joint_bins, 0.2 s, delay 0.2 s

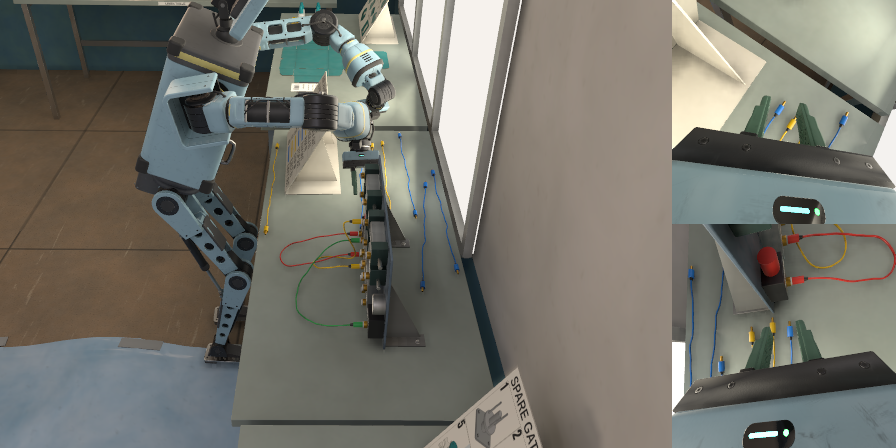R joints 123 18 -125 94 83 -95 159, 503 -230 126, 6 -64 -77, -100 -9 0, 33. L joints 123 11 -132 72 104 -96 163, 527 242 133, -24 61 -76, 93 37 0, 37. Torso joints 446. Base. Camera 392 -1839 1218, 2 80 -61, 100 -1 1

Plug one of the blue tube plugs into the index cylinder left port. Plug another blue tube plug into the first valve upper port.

117 129 132 123 119 127 128 77 118 127 130 122 122 130 129 86 128 128 128 128
